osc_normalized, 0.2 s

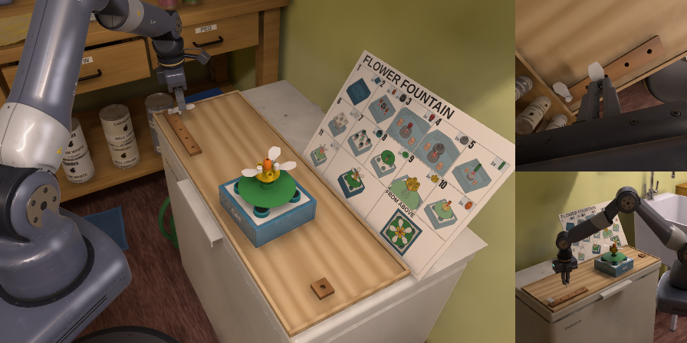R 607 154 99, 4 -6 -100, -70 -72 1, 8. Base. Camera -121 -560 746, 63 40 -67, 54 -84 0

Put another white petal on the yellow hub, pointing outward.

[-0.121, -0.267, 0.155, -0.005, -0.021, -0.273, 0.88, 0.000, 0.000, 0.000]
